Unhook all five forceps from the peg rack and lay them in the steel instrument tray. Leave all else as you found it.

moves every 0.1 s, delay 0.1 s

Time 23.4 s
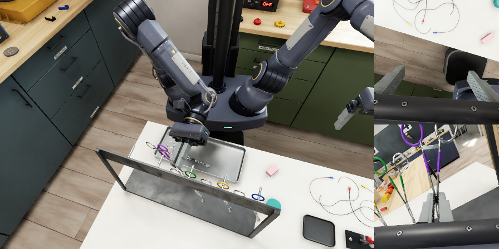C555 R487653322461523411423545545007e460589407 L612635339500600500401500511110e605587416

R504504515509510487500
R504504515509510487500
R504505515509510486500
R504506515508509486500
R504507515508509487500
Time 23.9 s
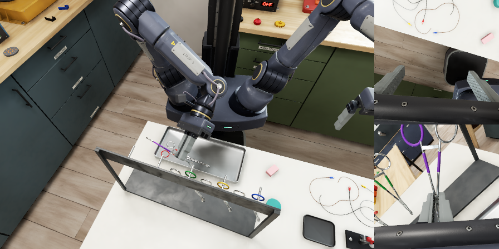C555 R489656329455545423444552564007e460588410 L612635339500600500401500511110e605587416

R504507515509510487500
R505507514509510487500
R505508514509510487500
R505509514508509486500
R505509513508509486500
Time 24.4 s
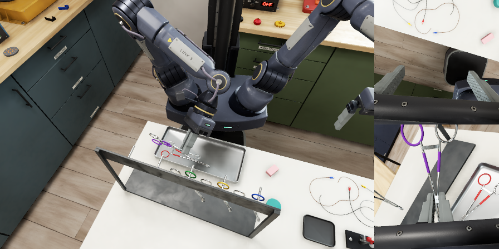C555 R493661337457569442472551581007e458588411 L612635339500600500401500511110e605587416

R505509513509510487500
R505509512509510487500
R505510512509510486500
R505510512509510486500
R505511511509509486500
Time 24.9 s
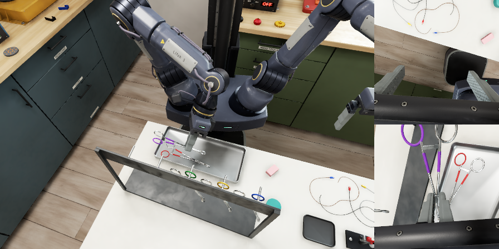C555 R496666343468587462501540592007e457588411 L612635339500600500401500511110e605587416

R505511510508509487500
R505511510508510486500
R505511509509510487500
R505511508509509487500
R504511507508509487500
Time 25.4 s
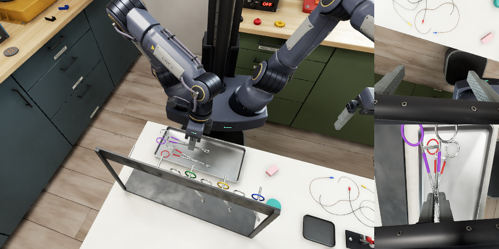C555 R499672348486597482525521594007e454589410 L612635339500600500401500511110e605587416

R504511506508510486500
R504511505508509487500
R503510504508508488500
R502507503506506491500
hold
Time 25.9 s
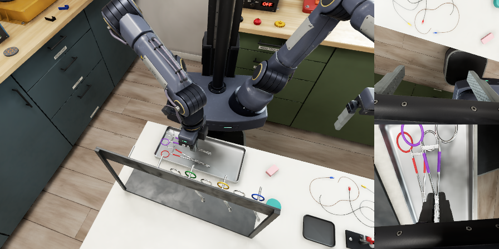C555 R501678350507600496542501591007e451591409 L612635339500600500401500511110e605587416

hold
hold
R500508501
R500516501e498504491
R499517501
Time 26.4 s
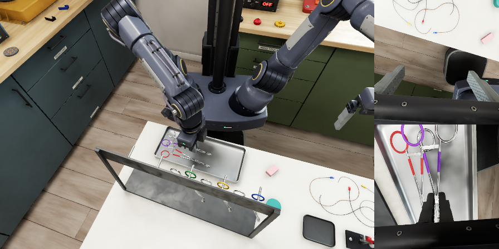C555 R501682350507600497542500591007e450592407 L612635339500600500401500511110e605587416

R499511501
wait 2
R500499501
hold
R500500501500500500515
hold
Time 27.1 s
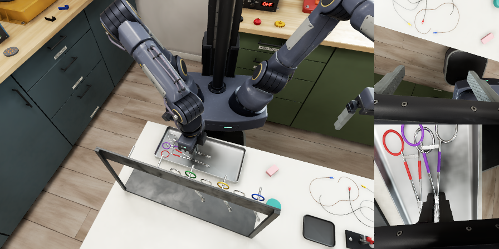C555 R501685350507600497542500591007e450592405 L612635339500600500401500511110e605587416

hold
hold
hold
hold
R499498501
R499491500499499501500
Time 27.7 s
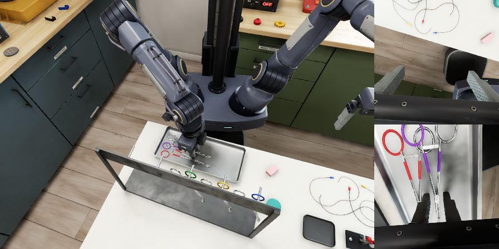C555 R501685350507600497542500591022e450592406 L612635339500600500401500511110e605587416

R499484500497498503500
R499481499495494508500
R498482497493491512500
R498483494491490514500
R498483493490490514500
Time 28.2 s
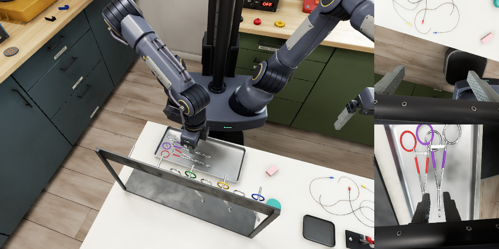C555 R500678349497599490534510593022e452590408 L612635339500600500401500511110e605587416

R499484492490490514500
R500484490490490515500
R501486489491490515500
R501487488491490514500
R501488487491490514500
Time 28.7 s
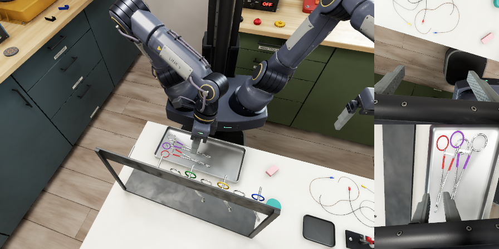C555 R500669343473591468508535593022e459589408 L612635339500600500401500511110e605587416

R502488485491490514500
R502489484490490515500
R502490484490490514500
R502490483491489514500
R502491483491490514500
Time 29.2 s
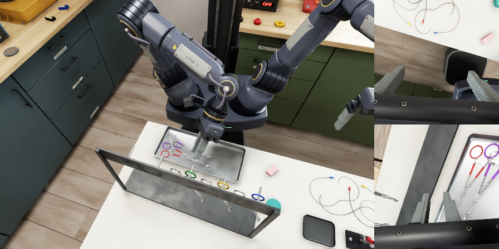C555 R501663334460575447480549585022e465589404 L612635339500600500401500511110e605587416

R502492482490490515500e510504489
R502492482490490514500
R502493481490489514500
R502493481490489514500
R502494481491490515500
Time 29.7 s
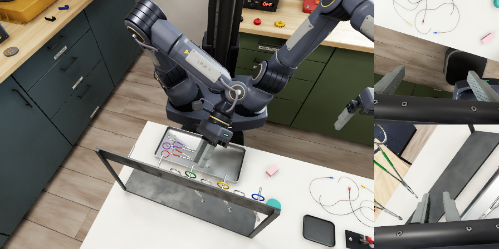C555 R503659324455552427451553569022e470591399 L612635339500600500401500511110e605587416

R501494482491490514500
R500495482490490514500
R500495482490489514500
R499496482491490514500
R498497482491490514500
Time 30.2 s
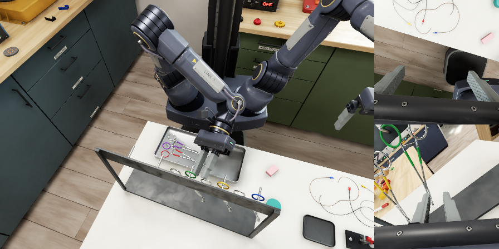C555 R504656313460526412426547548022e474593394 L612635339500600500401500511110e605587416

R497496484491490513500
R497497486492492511500
R495498487495495507500
R494499487
R496499492
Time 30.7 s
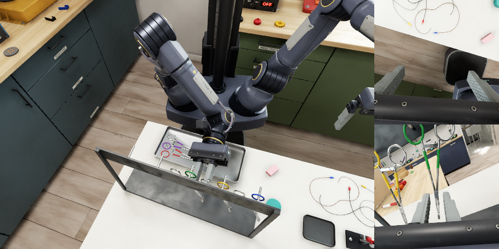C555 R502656305468508406413536533022e475595391 L612635339500600500401500511110e605587416

hold
hold
hold
R499499501500500500478
hold
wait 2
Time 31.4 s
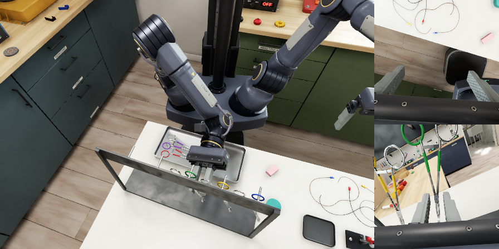C555 R501655303469508405412536532011e474596390 L612635339500600500401500511110e605587416

hold
hold
R500496504
R502491509
R505490516
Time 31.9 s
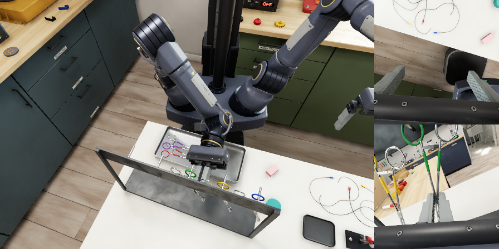C555 R502655303469508405412536532007e474595390 L612635339500600500401500511110e605587416

R507493522500501499500
R507496523503503496500
R504499520506505492500
R502501517509507489500
R502503517511509488500
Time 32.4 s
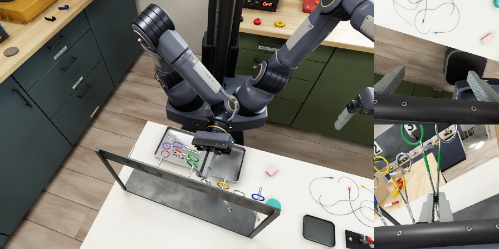C555 R505653314464519409419542541007e473592397 L612635339500600500401500511110e605587416

R502504519511509487500
R501505520510509487500
R500505521510509487500
R500506521511509487500
R500507521511509487500
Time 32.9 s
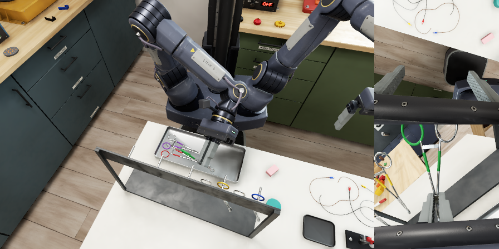C555 R506655324458543420437549560007e471590401 L612635339500600500401500511110e605587416

R500507521511509487500
R500508522511509487500
R500508522510509487500
R500509521510509487500
R499509521511509487500
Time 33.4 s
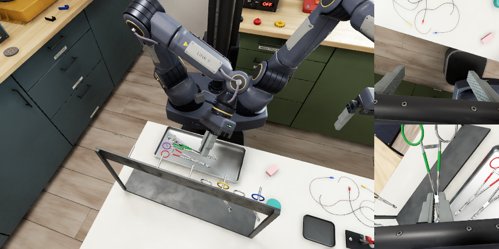C555 R506660336460570441463547580007e466588405 L612635339500600500401500511110e605587416

R499509521511509487500
R500510521511509487500
R500511519511509487500
R500511518510509487500
R500511517510509487500
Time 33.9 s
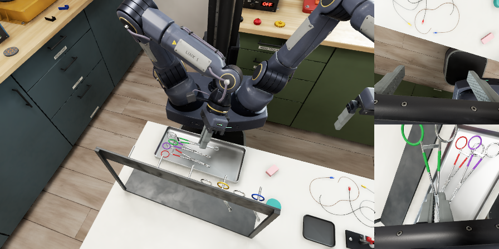C555 R506666346471588463488535593007e461588408 L612635339500600500401500511110e605587416

R500511516511508487500
R501512515511508487500
R501512514510509487500
R501512512511509487500
R502512510511509487500
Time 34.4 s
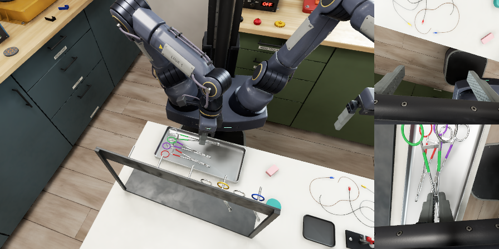C555 R507673353490598484509517598007e456589410 L612635339500600500401500511110e605587416

R502512508510509487500
R502511506509508488500
R501508504507505492500
R500503502503502496500
hold
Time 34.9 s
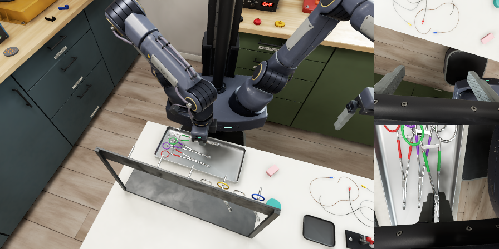C555 R508678356506600499522500598007e453590408 L612635339500600500401500511110e605587416

hold
hold
R500509501e498503492
R500517502
R499517502
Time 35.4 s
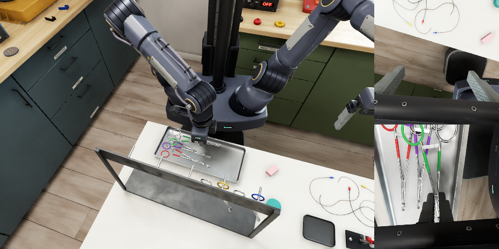C555 R508681356506600498522500598007e453591406 L612635339500600500401500511110e605587416

R500510501
R500505501
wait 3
R499499501500500500515
hold
hold
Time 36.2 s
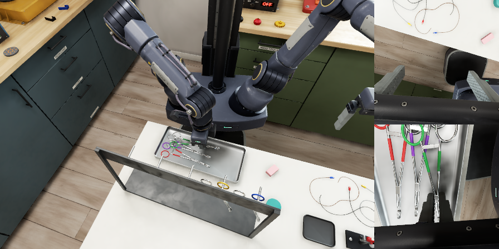C555 R508684356506600498522500598007e453591405 L612635339500600500401500511110e605587416

hold
hold
hold
R500496500500500501500
R500488500499499502500
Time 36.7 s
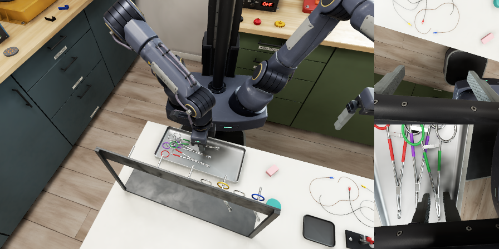C555 R508684356506600498522500597022e453591405 L612635339500600500401500511110e605587416

R499483499496497505500
R499481497492494509500
R500482494490492511500
R501482491490491513500
R501483489490491513500
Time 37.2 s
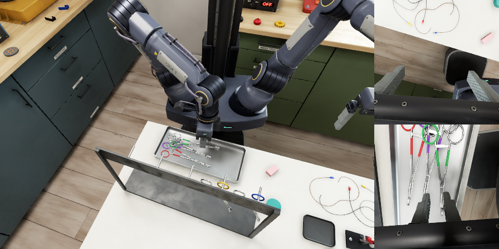C555 R508676354493599487512514598022e455590408 L612635339500600500401500511110e605587416

R503485487490491513500
R504486485489491513500
R505487483489492513500
R506487481489492513500
R507488480489491513500
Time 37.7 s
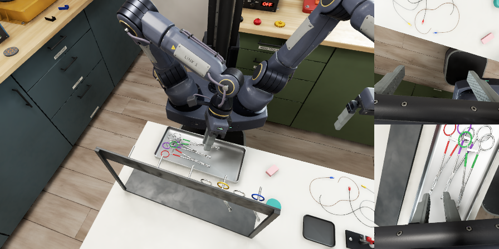C555 R510668345473590466490533594022e463589405 L612635339500600500401500511110e605587416

R508489479489491513500
R508489477489491513500
R508490476489491513500
R508491476489491512500
R507492476489491512500
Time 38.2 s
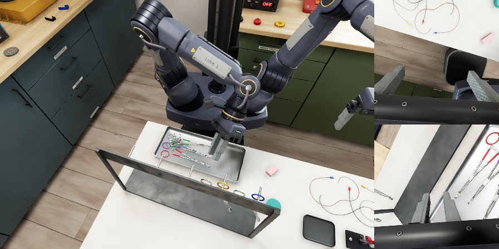C555 R515662332461573444466545582022e472590400 L612635339500600500401500511110e605587416

R507492475489491513500e515507488
R507492475489491513500
R508493475489491513500
R507494476489491513500
R505494476489491513500
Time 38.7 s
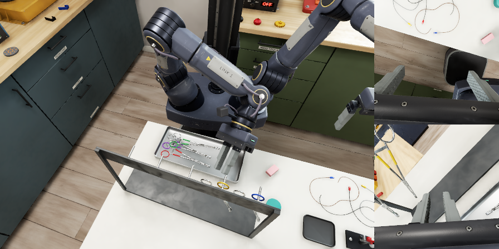C555 R519659318457550425442549565022e481593394 L612635339500600500401500511110e605587416

R504494477489491512500
R503495477489491513500
R502496478490491513500
R501496479489491512500
R499497482490491511500
